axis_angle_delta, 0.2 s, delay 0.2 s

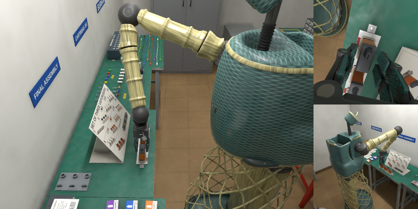R 511 -146 99, 0 0 -100, 99 -12 0, 44. Base. Camera 536 809 1104, -9 -79 -60, -99 11 0

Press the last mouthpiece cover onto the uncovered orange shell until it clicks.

position: 0.0 0.0 7.9; gripper: 8.0
